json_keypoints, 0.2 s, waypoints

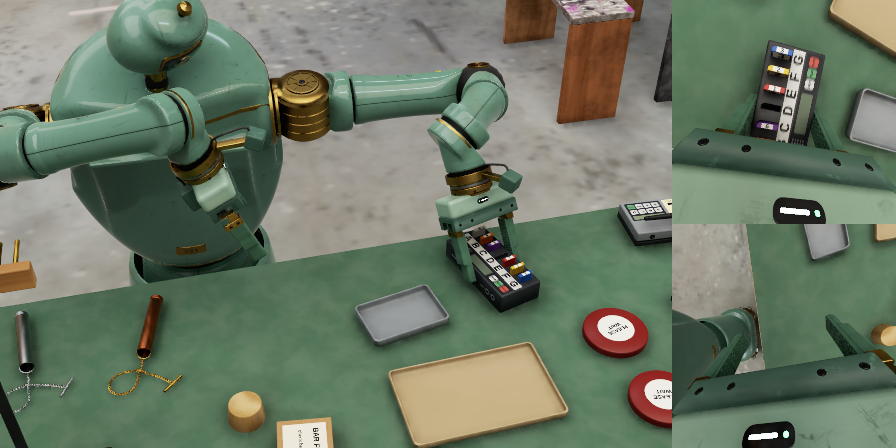R 525 121 1006, -6 38 -92, 99 17 0, 110. L 541 482 883, 48 16 -86, 32 -95 0, 70. Camera 1515 144 1801, -77 8 -63, 14 99 -4
{"right": {"points": [532.5, 76.2, 1116.8, 461.3, 110.6, 1005.7, 589.2, 132.2, 1006.1]}, "left": {"points": [484.3, 462.7, 986.8, 555.8, 440.0, 883.0, 526.8, 524.9, 883.2]}}

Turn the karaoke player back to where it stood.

{"right": {"points": [532.5, 76.2, 1116.9, 461.2, 110.6, 1005.8, 589.2, 132.2, 1006.2]}, "left": {"points": [484.3, 462.4, 987.1, 559.8, 427.5, 883.2, 522.7, 536.5, 883.4]}}
